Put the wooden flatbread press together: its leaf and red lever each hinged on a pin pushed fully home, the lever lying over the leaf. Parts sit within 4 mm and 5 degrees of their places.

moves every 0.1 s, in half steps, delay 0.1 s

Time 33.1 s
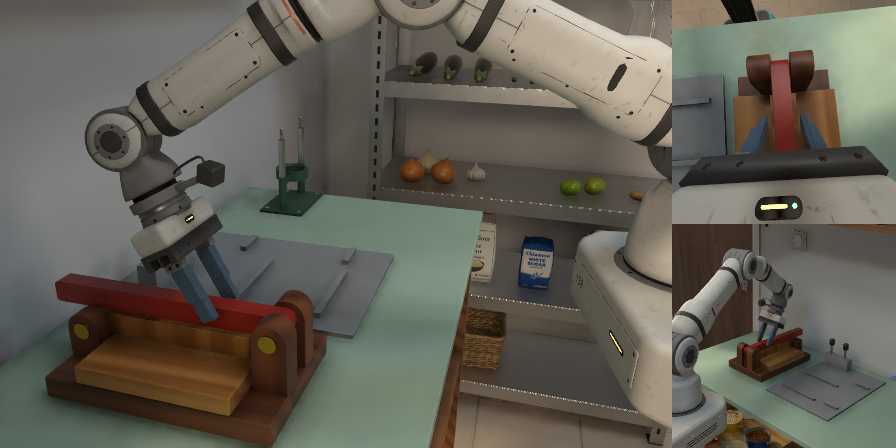C521 R469591417545588485470499404046e526496426

R484438522510506514500
R474458534517510521500
R468478543520514526500
R468494547520516528508
R468502547520516528500
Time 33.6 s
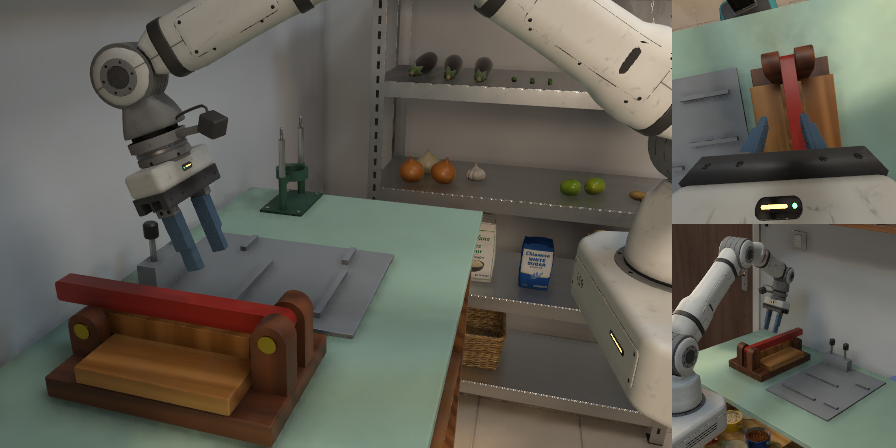C521 R463580426528596494461506408046e533486428

R466504547522516528500
R465506549521514530500
R467506549521514530500
R467504549522516528500
R468504547522516528500
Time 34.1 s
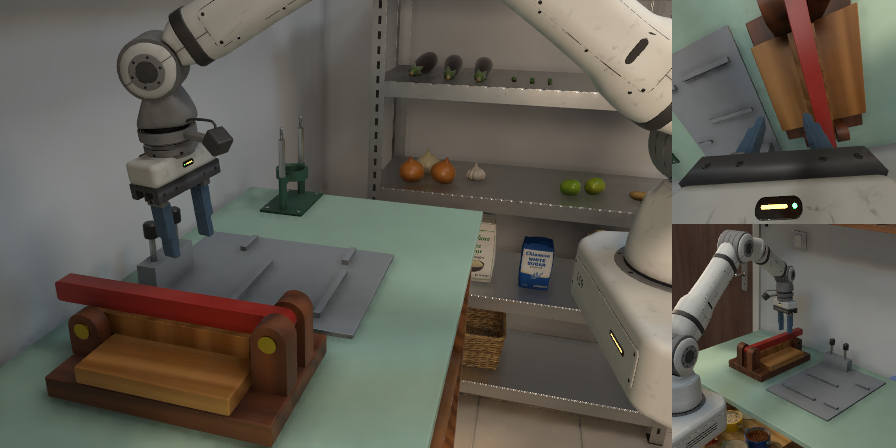C521 R454581439503599511446511417054e536482430

R468504547522514528500
R468502547522514528500
R468502547521516530500
R468504547521516530500
R470502548522514528500
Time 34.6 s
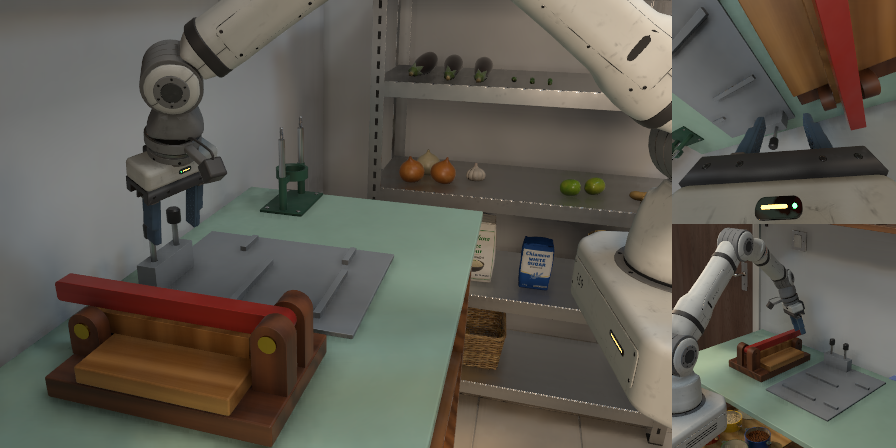C521 R446582453481593533431511429054e537481430

R470502548522514528500
R470502548522516528500
R470502548520516528500
R472502548520516528500
R474502546520514526500
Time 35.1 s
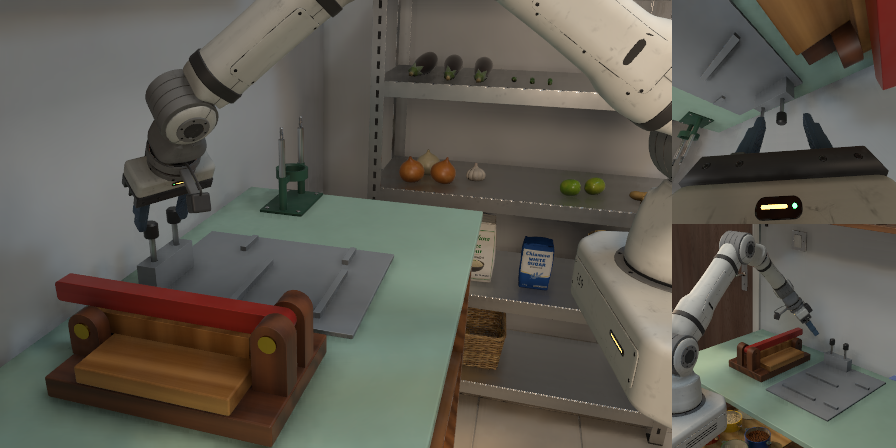C521 R438583466466578553419505441054e533485431

R480500537517512521500
R485498526512508514500
R491496515509504510500
R495498507505502505500
R499502504502502502500
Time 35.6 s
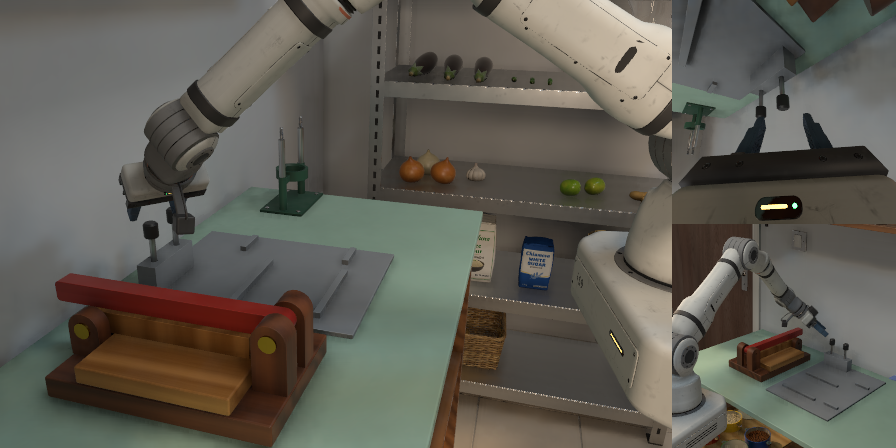C521 R433583473461566565414500448054e531489431

R500500502
hold
hold
R497512508
R493524515
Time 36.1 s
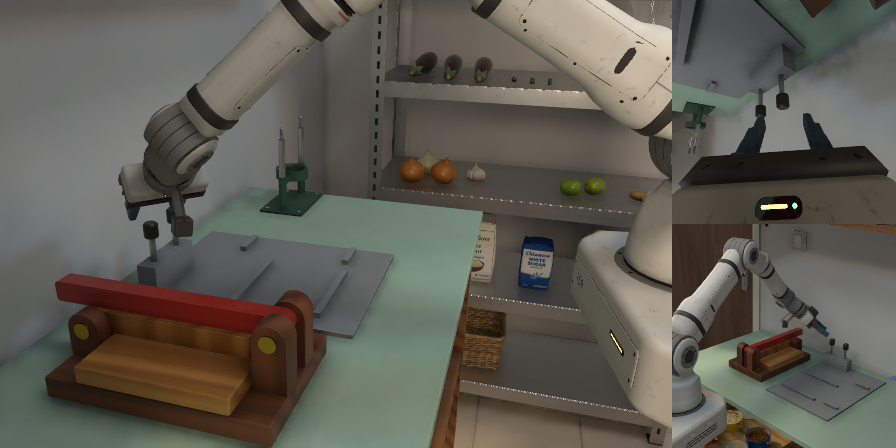C521 R433583474461565565414500449054e530490432

R488534522
R486534522
R488532520
R491524517
R496514511
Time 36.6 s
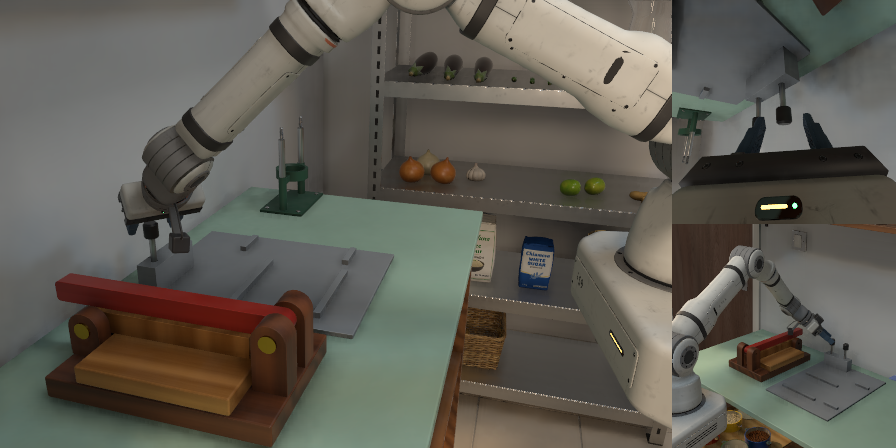C521 R430592480461565565414500449054e526497435

R499508506
hold
R498500500
R500500500502500500460
R500500500502500500460
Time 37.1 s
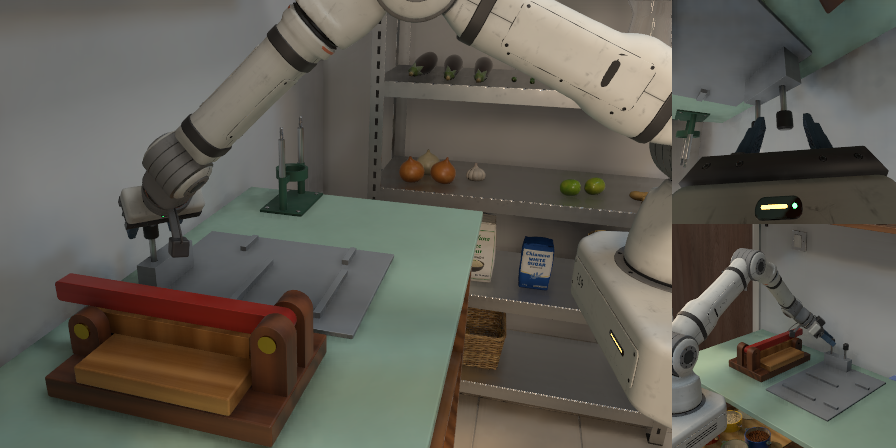C521 R430593481461564566414500449054e526498435

R500498500500500500460
R500498500
R500498500500500500466
R500500500
hold
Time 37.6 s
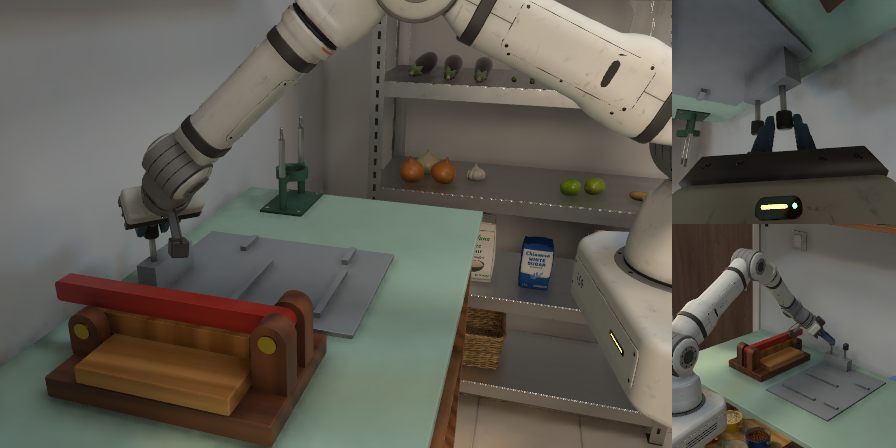C521 R429593481461564566414500449023e526498435

hold
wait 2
R502482500
R502462500
R500436500
R502424500
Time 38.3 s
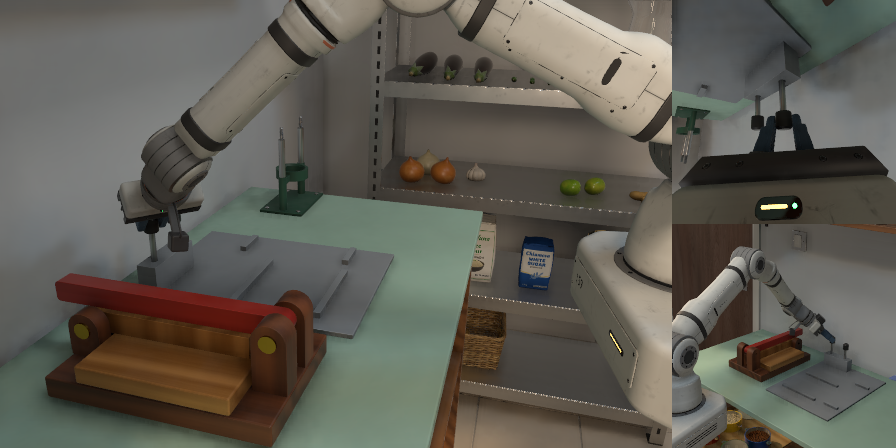C521 R430588481461564566414500449023e528494435

R509428497494502499500
R519446495488506498500
R536476492478510496500
R549500488470512495500
R555512485466514496500
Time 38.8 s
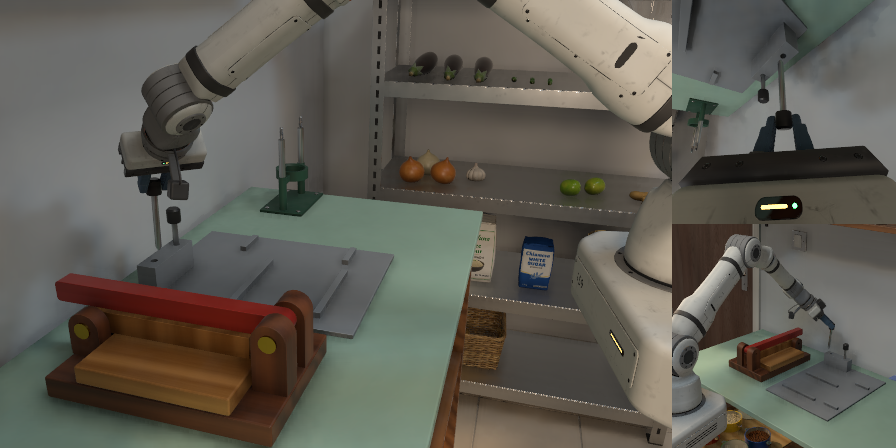C521 R435575479465573559412495454023e536483436

R557516485466514496500
R558518483465514494500
R558520483465514494500
R558520483465516494500
R558520483465516494500
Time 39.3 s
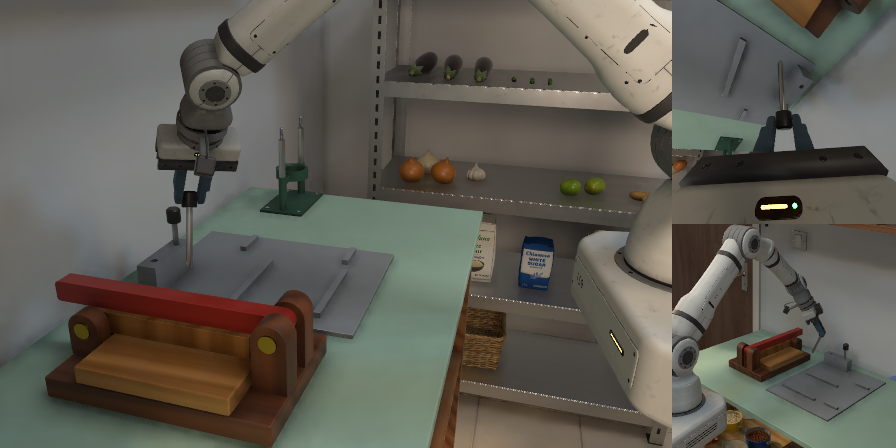C521 R450580474474589537406486468023e543476440

R556518483464514496500
R555518485464514496500
R558518483465514494500
R558518483465514494500
R558516483465514494500
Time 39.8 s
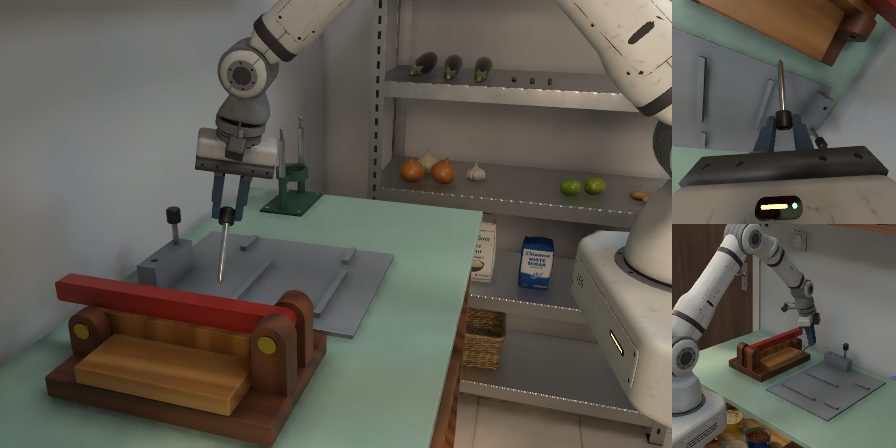C521 R465585469481598509403482487023e549471445

R556516483465514494500
R556516481466514494500
R556516481466516494500
R556514481465516494500
R556512481465514494500
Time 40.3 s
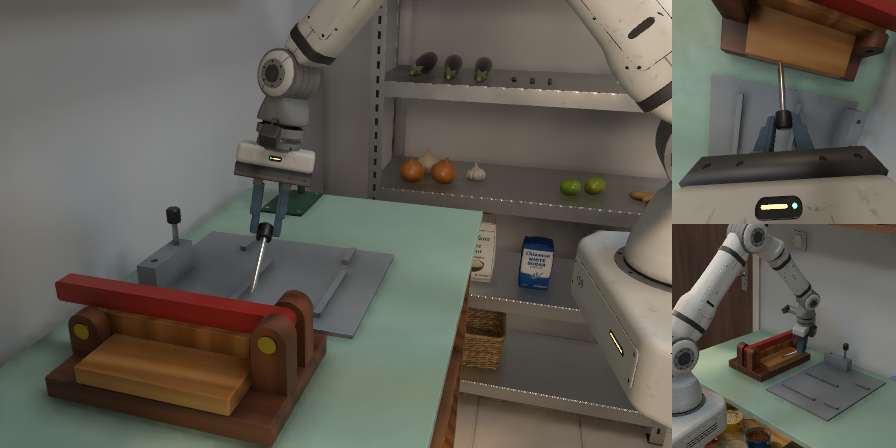C521 R480589464483597480401484506023e553469452

R554512483465514494500
R554512483465514494500
R554514483464514496500
R554514481464514496500
R549514476468512495500
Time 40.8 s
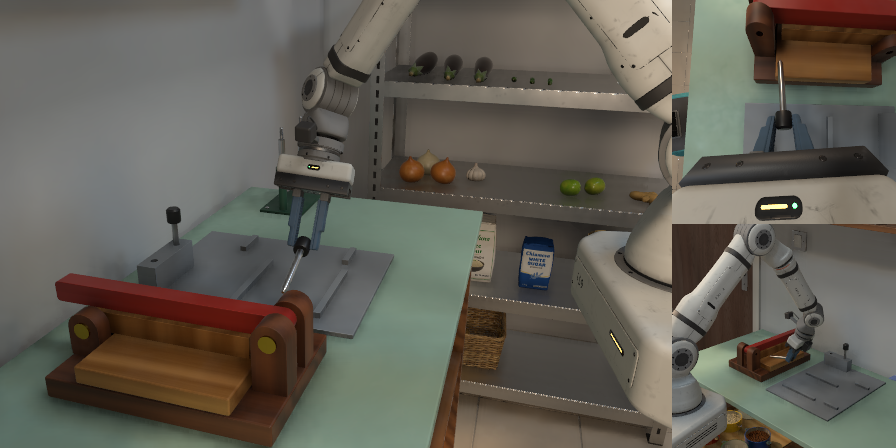C521 R494593459482585451403492523023e555470460

R539514472472510495500
R521512469482506497500
R505512470490504498500
R498508477
R498504488
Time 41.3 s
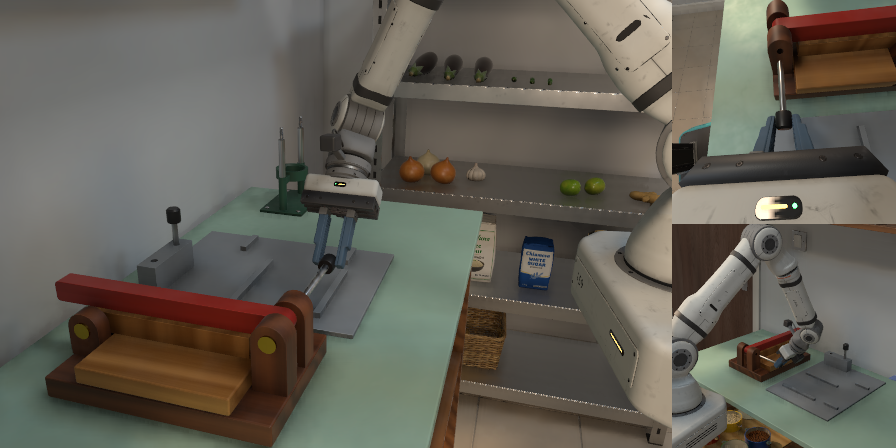C521 R500596451480576438405500530023e554473463

hold
hold
hold
R495498491500498502500
R491498482498498502500
R490498476
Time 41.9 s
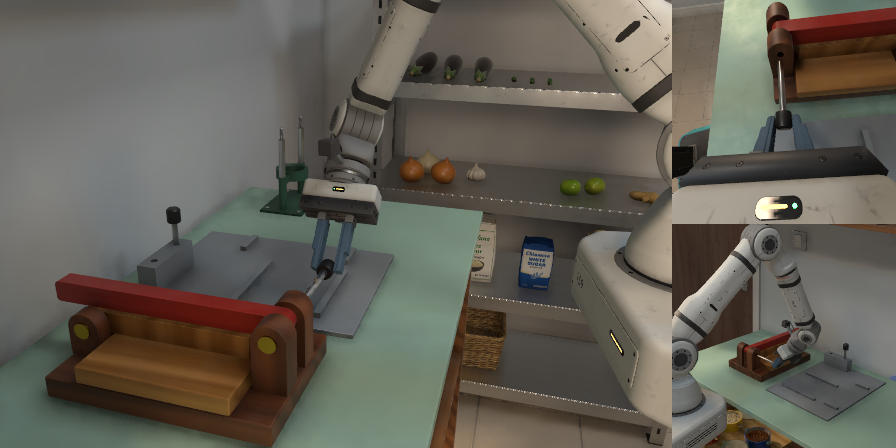C521 R499596449480576438404499529023e553473461

R492500476
R494500475
R494498475
R492498474
R493500472
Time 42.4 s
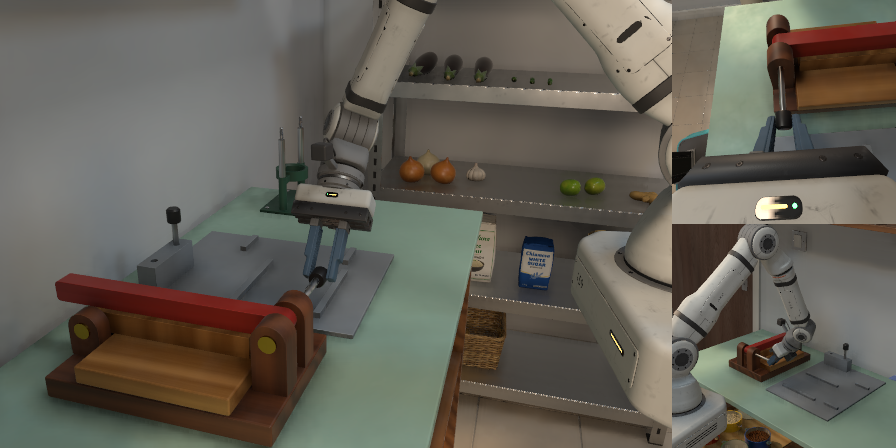C521 R497596443480575437404499529023e552473459

R491500468
R490498462
R489498460
R489500460
R492500466
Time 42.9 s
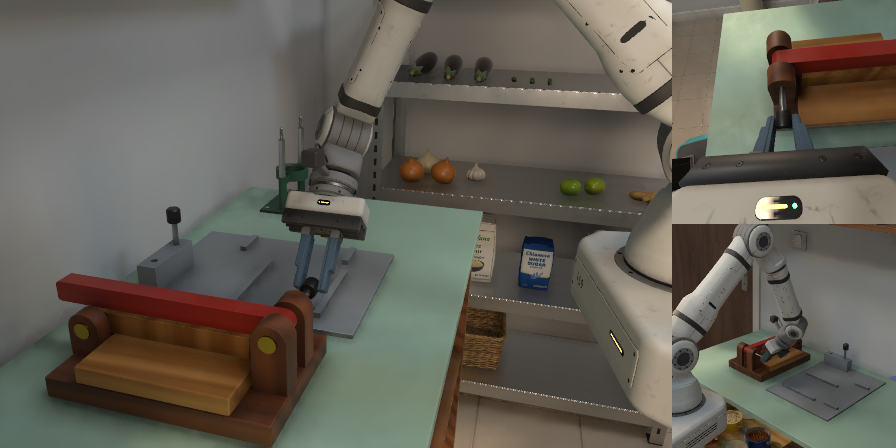C521 R494596433480575437404499529023e549472452

R493500470
R496500477
R497500483
R498500488
R498500489
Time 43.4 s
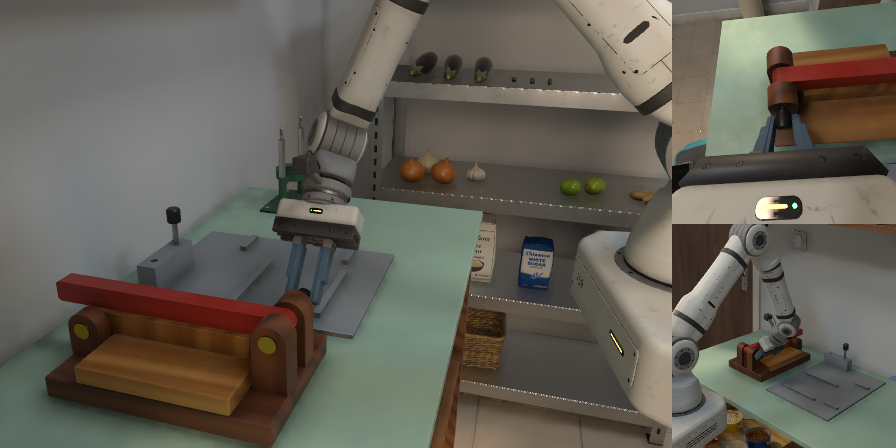C521 R492596427480575437404499530023e548472449

hold
hold
R500500498500500500510
R500500498500500500507
hold
hold
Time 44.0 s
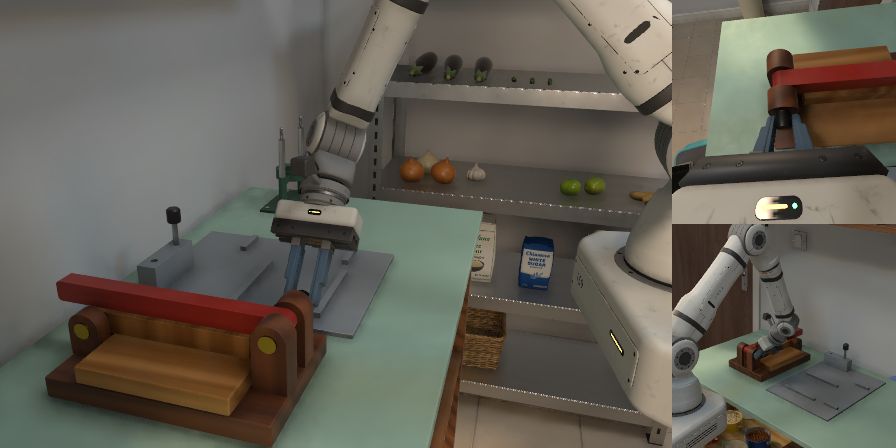C521 R491596426480575437404499530029e548472448

hold
hold
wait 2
R504486511
R508470526
R512454538
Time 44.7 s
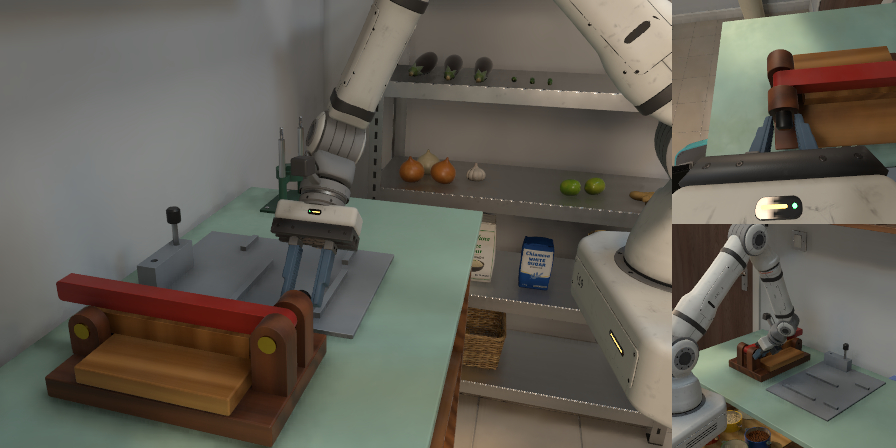C521 R492595427480575437404499529030e550470449

R512446549502500500500
R500452551511498498500
R481468550519498497500
R462488544527496496500
R452500545535494496524
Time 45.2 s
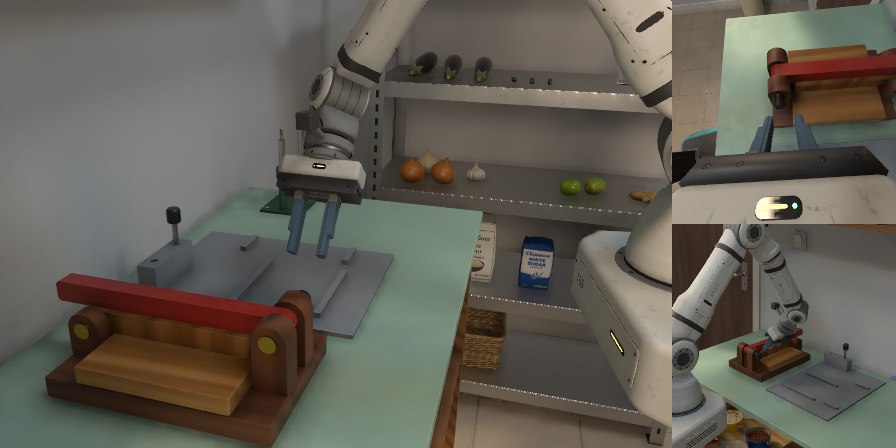C521 R491584440482581444404498528030e557465450

R448504544539494495500
R448504544539496495500
R448504544539496495500
R448502544539494496500
R448502544537494496500
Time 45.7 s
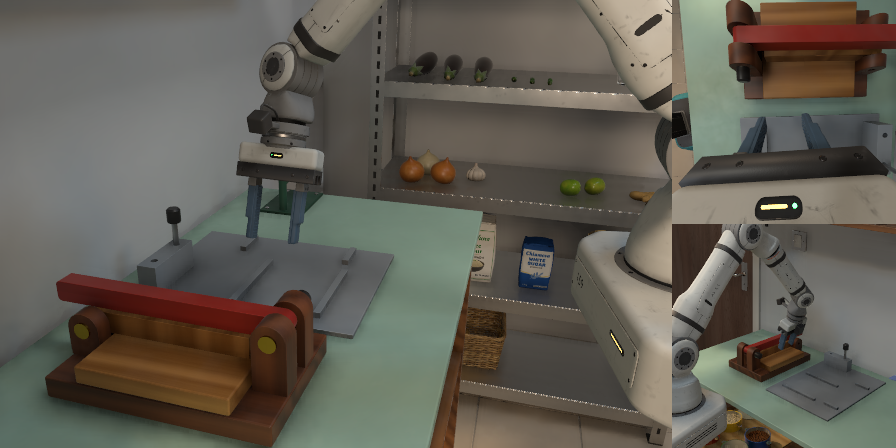C521 R479585451489595472403496523054e553467446

R448502544537496494500
R448500544539496495500
R448500542539494496500
R448500544539494496500
R448500544539494495500
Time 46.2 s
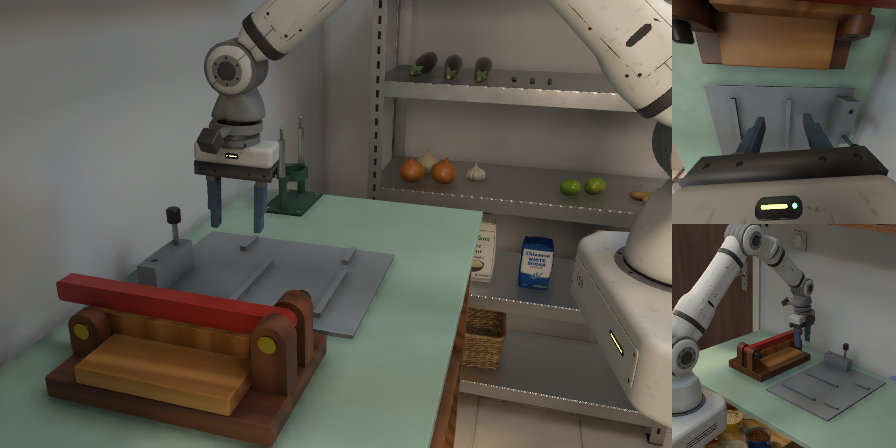C521 R464585464495599510401494516054e542476442

R448498544539494495500
R450498542539494495500
R450498544539496495500
R448498544539496495500
R448496544537494494500
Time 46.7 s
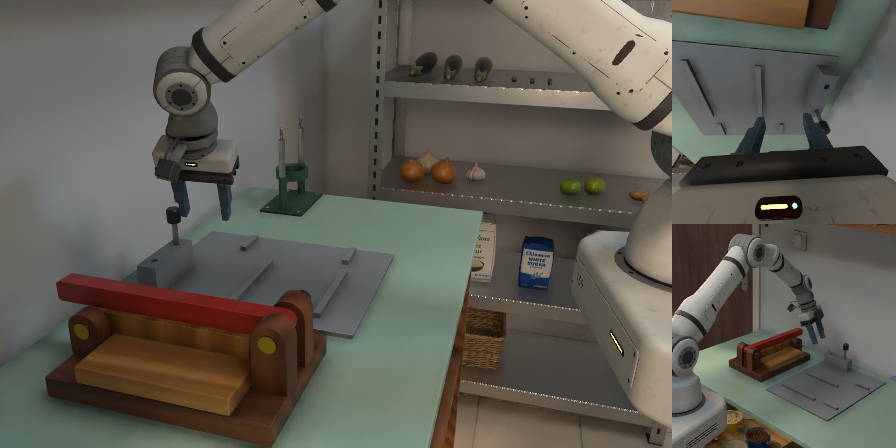C521 R452584475500591541401495510054e533487439

R450496542537494494500
R451496540537494494500
R453496537535494496500
R464496530529496497500
R476496520521498497500
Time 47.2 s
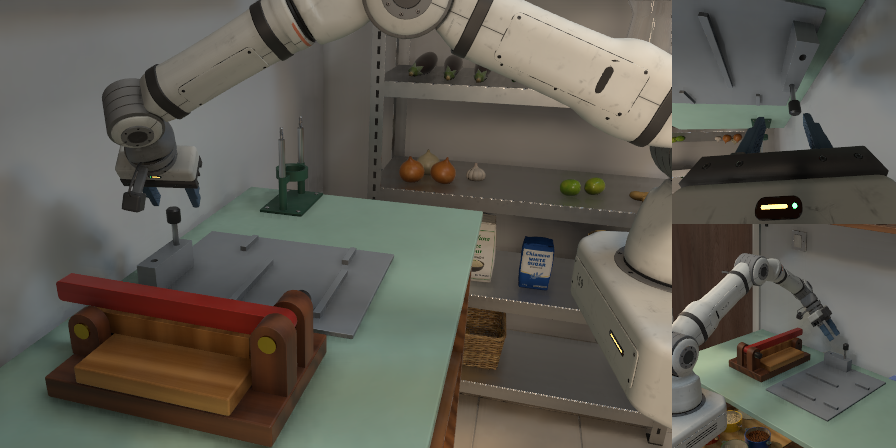C521 R438583487502571570400499504054e522507437

R486498512512498498500
R493500507506498499500
hold
R500500500
hold
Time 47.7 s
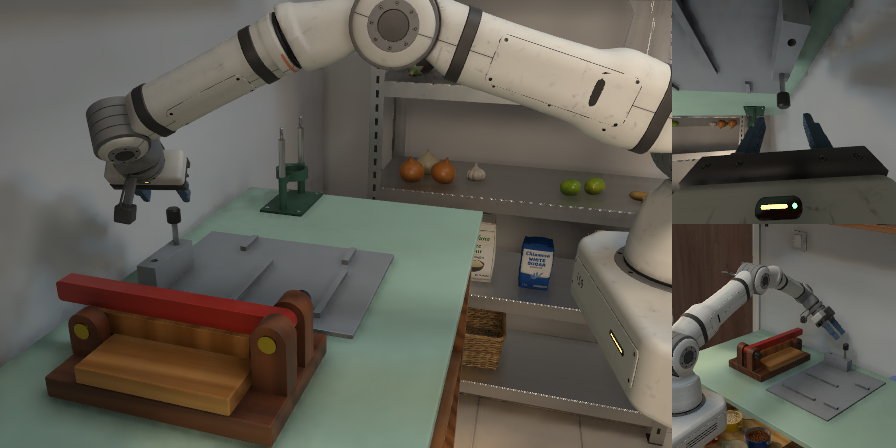C521 R435583490502565576400500503054e520511436

hold
R501512508
R501524516
R500534524
R500536526
R502534525
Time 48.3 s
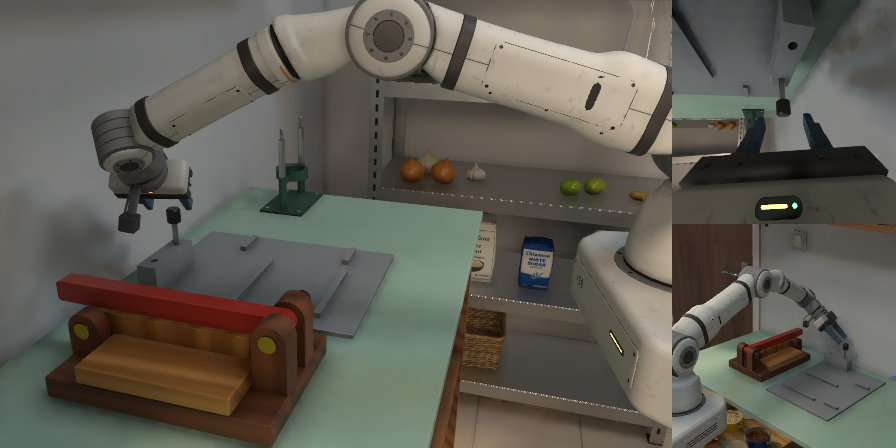C521 R435589494502565576400500503054e519516439

R501528520
R500516512
R501508506
hold
hold
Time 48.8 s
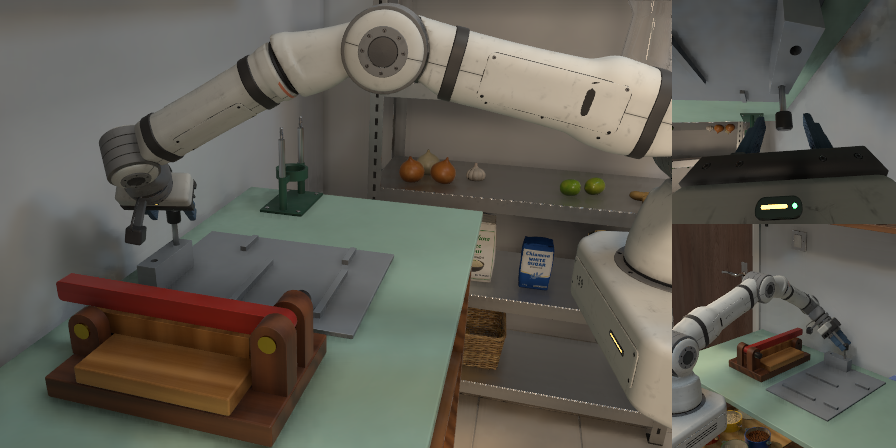C521 R435594497502565576400500503054e519519441

R500500500500500500460
R500500500500500500460
R500500500500500500460
R502498500500500500465
hold
hold
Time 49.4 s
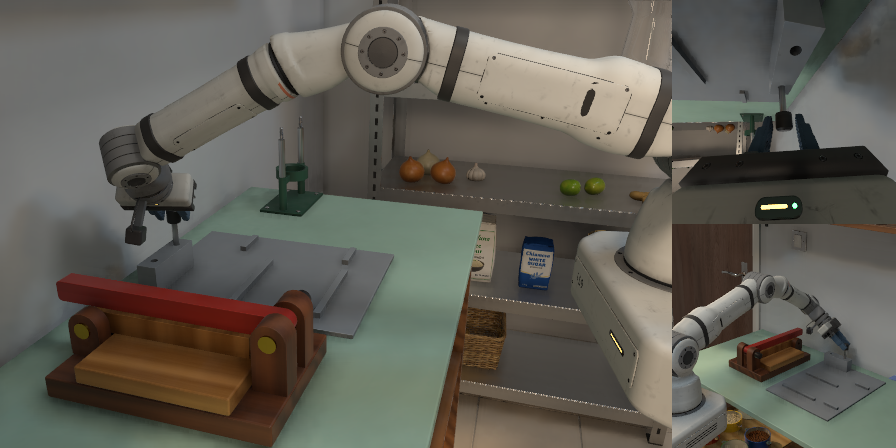C521 R435594497502565576400500503027e519519441

hold
hold
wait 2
R500482500
R500462500
R500440500
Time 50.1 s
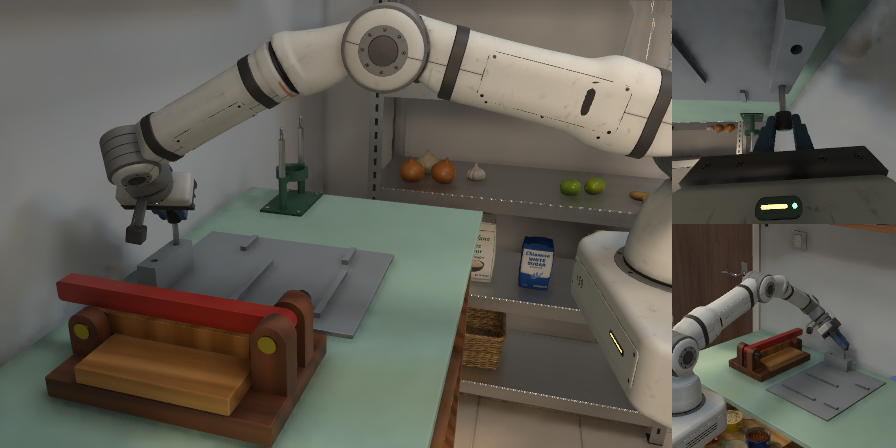C521 R435591498502565576400500502023e519516441

R502428500
R502436498494500501500
R503456494488502502500
R506482491477504502500
R506502487469506503500
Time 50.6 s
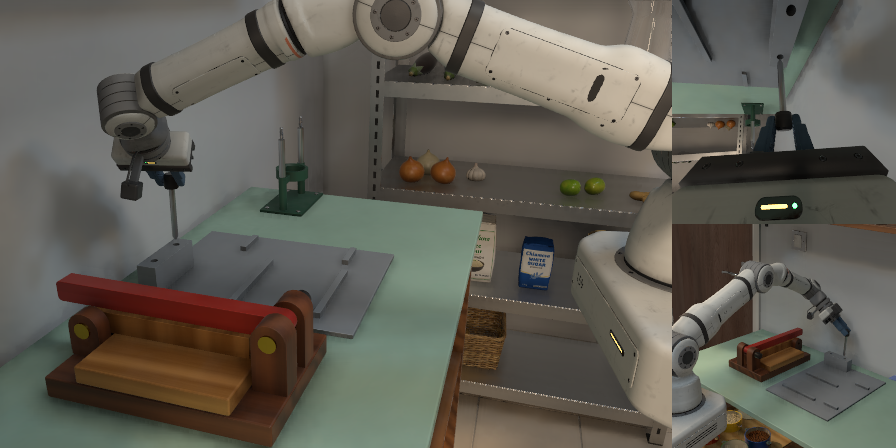C521 R436577497502570571400499503023e523507441

R507514483463506504500
R505520481463504506500
R505524483463504506500
R507526483463506506500
R507526483463506506500
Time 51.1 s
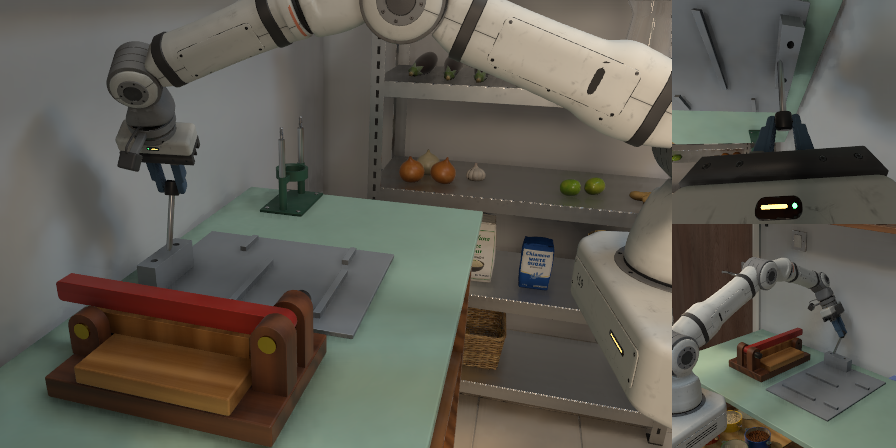C521 R437582492500590544400496509023e525505447

R507526481463506506500
R507524481463506506500
R505524481463504504500
R505524481465504504500
R507524481464506506500
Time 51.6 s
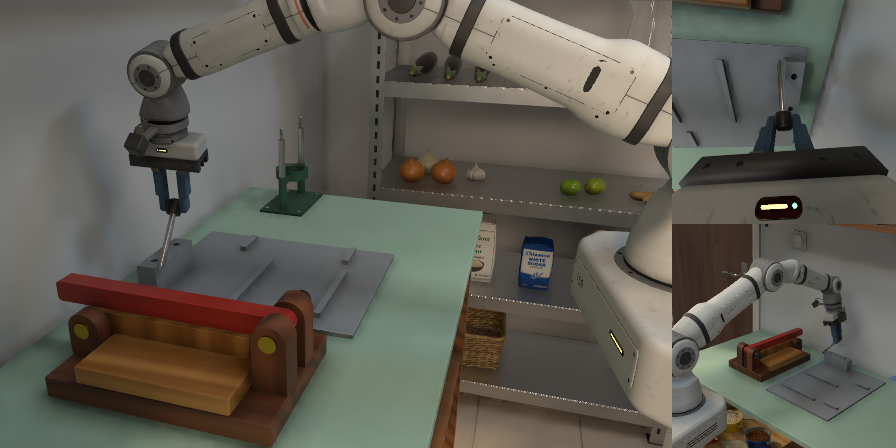C521 R438588487497599515401494515023e526505453

R507524481463506506500
R505522483463506506500
R505522483463506504500
R505520481463504504500
R505522481463504506500
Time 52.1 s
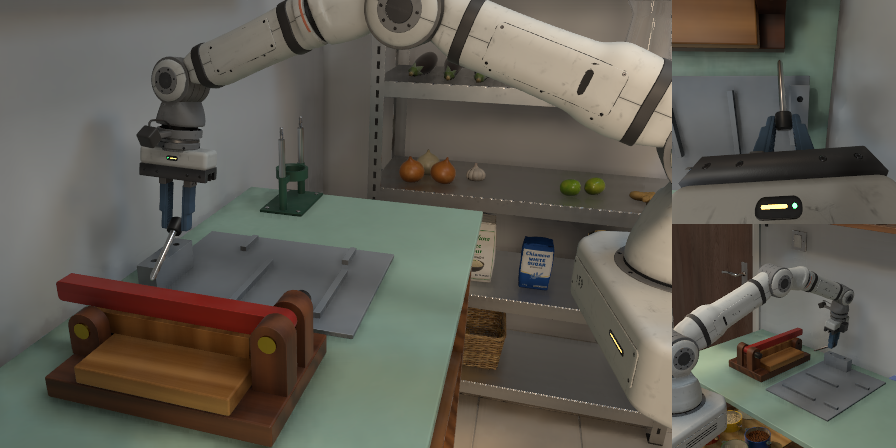C521 R439595481491597479403495522023e527510462

R505520481463506506500
R507520481463506506500
R506518479463506506500
R502520476465506504500
R499520469469504505500
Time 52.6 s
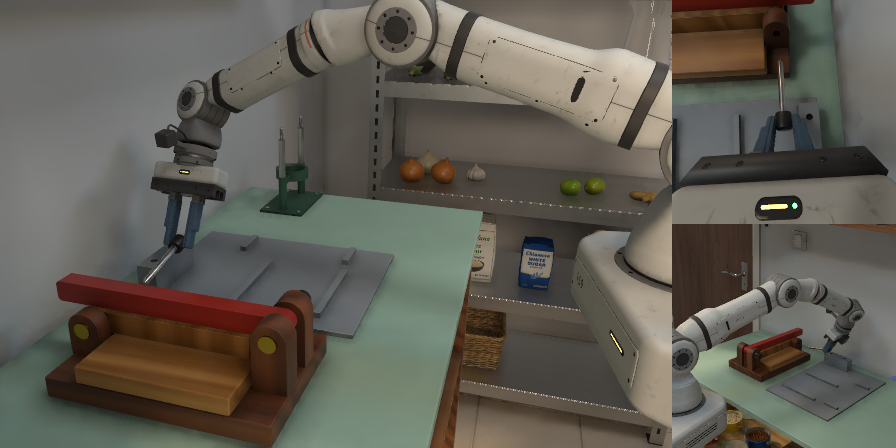C521 R440600476483584448404498528023e528518469

R497518469479502503500
R497512471489502502500
R495508479
R498504489
R499500496
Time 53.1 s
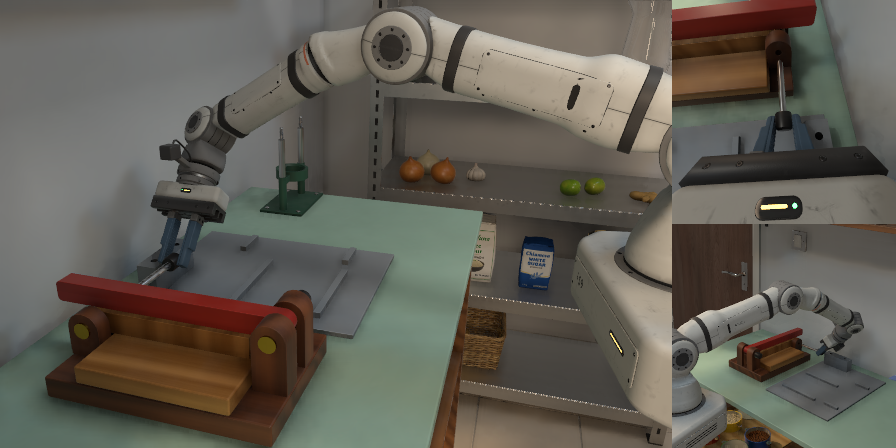C521 R439604469480576438405499530023e527521469

R500498498
hold
hold
R498500489500498500500
R495500479
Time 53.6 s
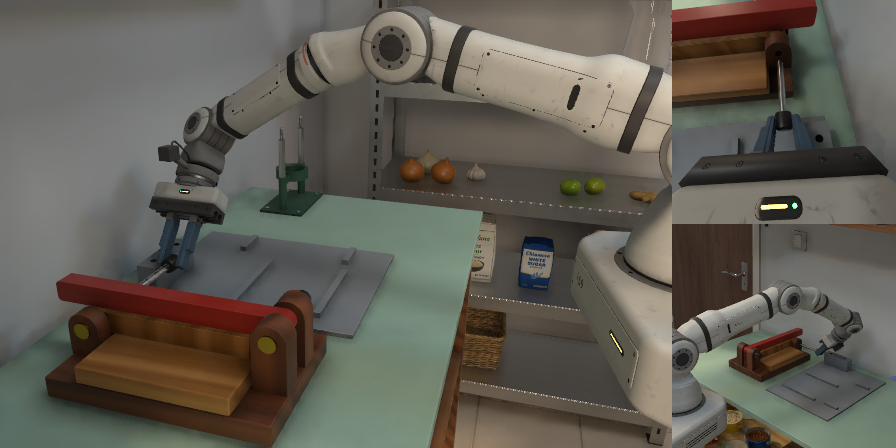C521 R439604468480576438404499529023e527521469

R494500475
R494498475
R494498475
R494500473502500498500
R492500474
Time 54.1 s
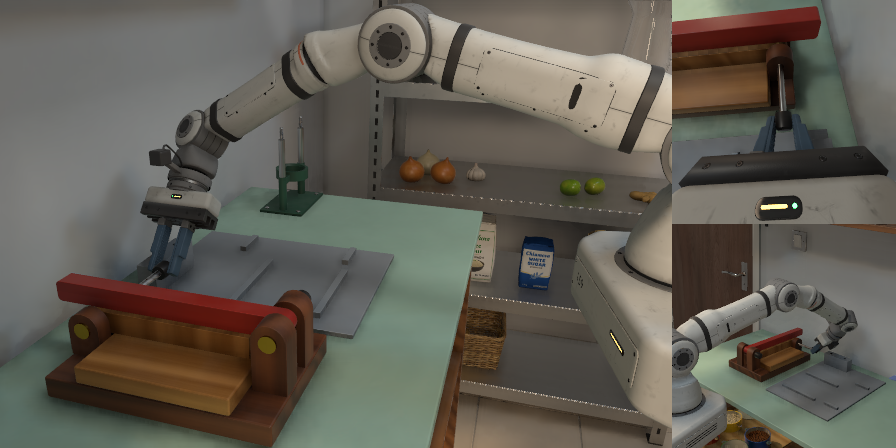C521 R437604461480576438404499529023e525519465

R493500472
R491500468
R490500462
R489500458
R489500460
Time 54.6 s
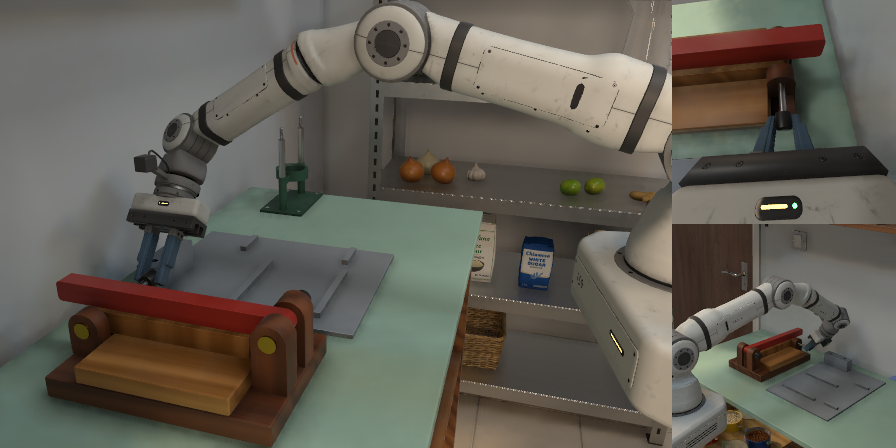C521 R434604452481576438404500529023e524518460

R490500464
R493500468
R494500475
R495500481
R496500487
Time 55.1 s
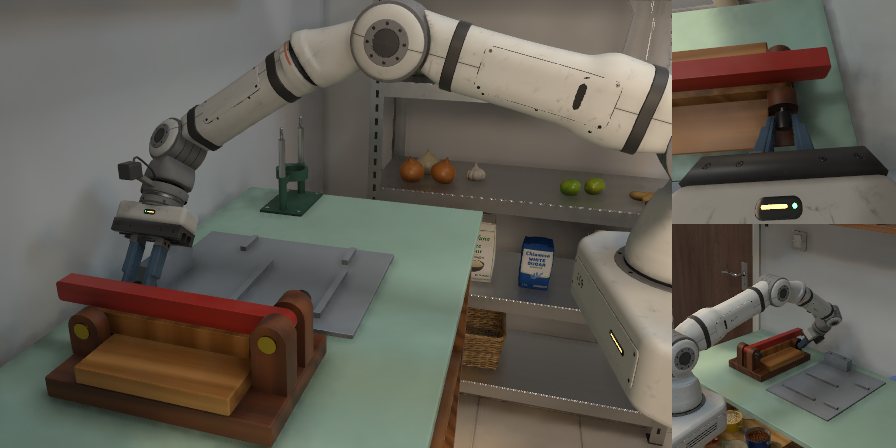C521 R432604444481576438404500529023e522518456

R499500492
hold
hold
R500500500500500500500
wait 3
R500500500500500500510
R500500500500500500507
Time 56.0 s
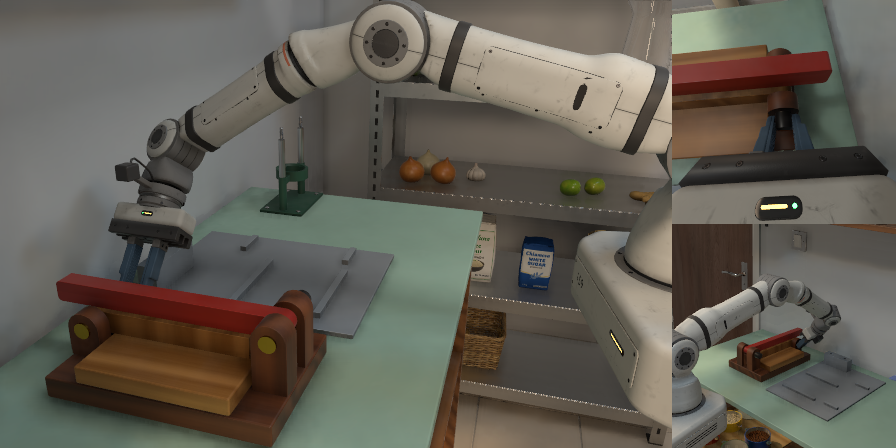C521 R431604444481576438404500529023e522518455

hold
hold
hold
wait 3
R503488507
R506476515
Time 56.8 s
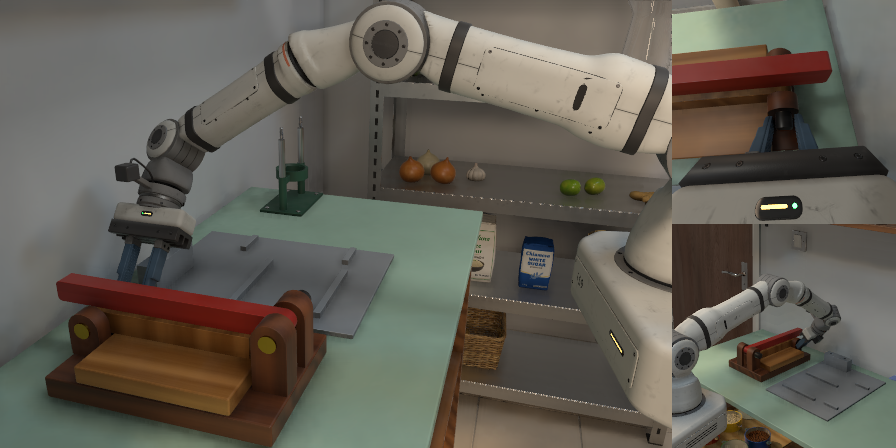C521 R431604444481576438404500529030e522517456

R509462530
R512454538
R512450538
R512450535
R510438534
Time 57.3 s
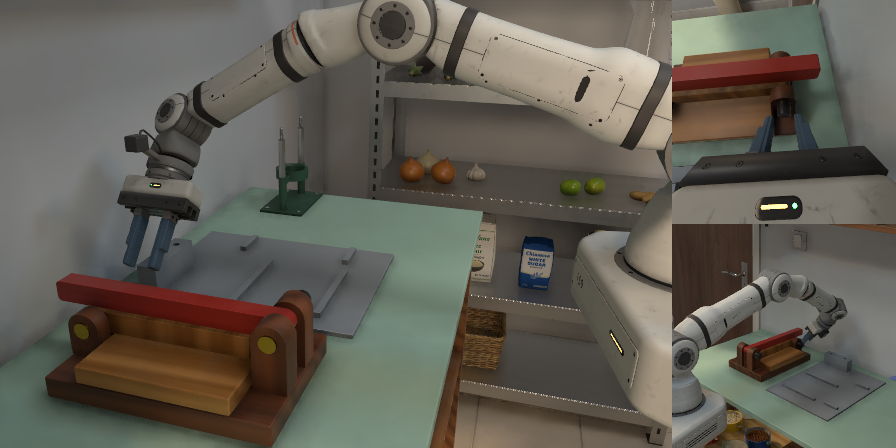C521 R434593452481576438404500529030e526510460

R510428534
R509428530
R508438524500500500540
R506452515500500500540
R502466511500500500540
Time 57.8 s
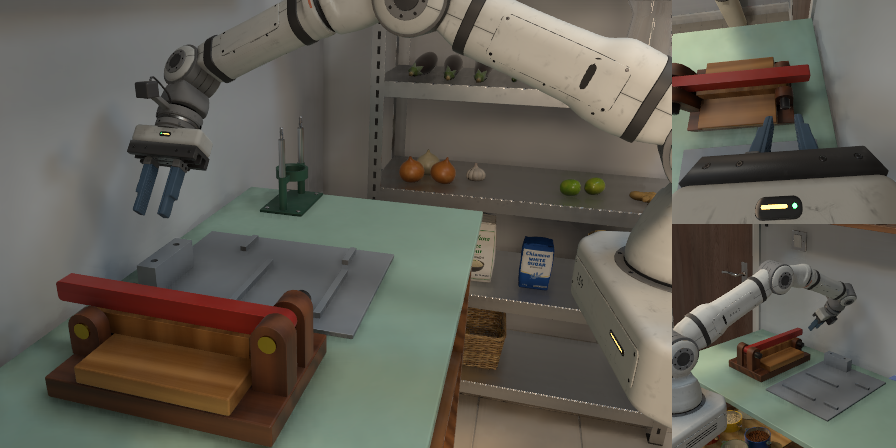C521 R437576460481576438404500529030e530503462

R501480506500500500540
R501490504500500500538
R502496502
hold
hold
